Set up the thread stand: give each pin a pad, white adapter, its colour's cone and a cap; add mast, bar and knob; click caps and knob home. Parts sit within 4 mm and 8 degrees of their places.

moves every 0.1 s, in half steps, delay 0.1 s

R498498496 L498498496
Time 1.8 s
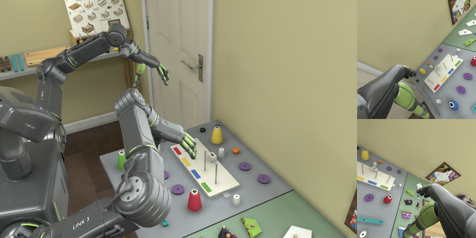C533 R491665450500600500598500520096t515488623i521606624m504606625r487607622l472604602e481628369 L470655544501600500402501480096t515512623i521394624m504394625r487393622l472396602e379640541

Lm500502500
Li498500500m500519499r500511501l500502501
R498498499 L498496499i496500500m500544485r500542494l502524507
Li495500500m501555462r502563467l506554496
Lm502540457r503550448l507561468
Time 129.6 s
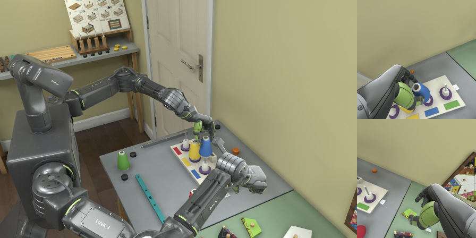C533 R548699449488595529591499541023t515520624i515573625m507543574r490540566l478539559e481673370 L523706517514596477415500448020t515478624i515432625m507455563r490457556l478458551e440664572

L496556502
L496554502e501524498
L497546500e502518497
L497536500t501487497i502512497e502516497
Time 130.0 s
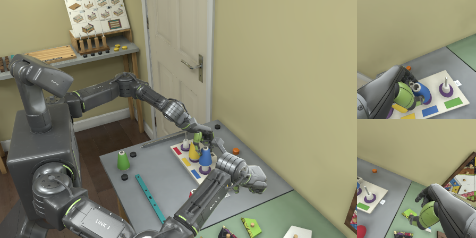C533 R548699449488595529591499541023t515520624i515573625m507543574r490540566l478539559e481673370 L522718517514596477415500448020t515478624i515432625m507455563r490457556l478458551e440670572

L497526500
L497516500
L497506500
hold
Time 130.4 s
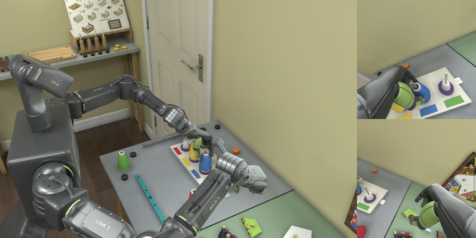C533 R548699449488595529591499541023t515520624i515573625m507543574r490540566l478539559e481673370 L522724517514596476415500448020t515478624i515432626m507455563r490457556l478458551e440673572

hold
L499500502t500494499i500506499
Lt500501500i500501500
Lt500502500i500498500
Lt500504500i501496500
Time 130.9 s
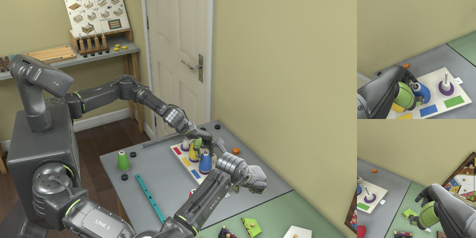C533 R548699449488595529591499541023t515520624i515573625m507543574r490540566l478539559e481673370 L522724517514596476415500448021t515479624i515431626m507455563r490457556l478458551e440673572

Lt500509500i501489500m500501503r500501502l500501501
Li500490500m500501507r500503503l501503503
Lt500503500m500502507r500502506l500501504
Li499499500m499501507r500501504l500501503
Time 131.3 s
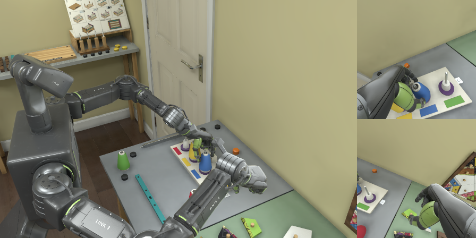C533 R548699449488595529591499541023t515520624i515573625m507543574r490540566l478539559e481673370 L522724517514596476415500448033t515487624i516421626m507456566r490459558l478460552e440673572

L497492500m499500505r500500503l501501506
L497482500r500500502
L498468499r500500502
L498456499r500500502
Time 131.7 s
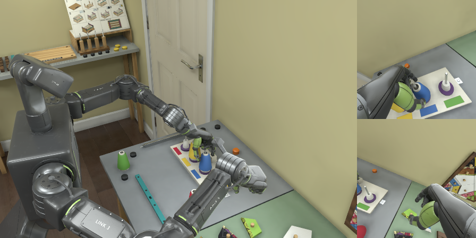C533 R548699449488595529591499541023t515520624i515573625m507543574r490540566l478539559e481673370 L522723517514596476415500448033t515486624i515420626m506457573r490460563l479461558e440673572

L493450483500504500500r500500502
L485452455500512500500r500500502
L479468429500520500500e521482478
L475490411500524500500e526492470
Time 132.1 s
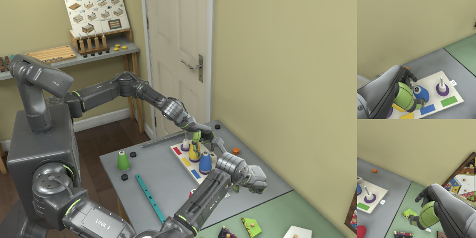C533 R548699449488595529591499541023t515520624i515573625m507543574r490540566l478539559e481673370 L521713513513596476413500451033t515486624i515420626m506457574r490460565l479461559e441669571

L472508404500524500500m500500501e531502463
L472516402500524500500e532506459
L473514403500524500500
L473516407500522500500
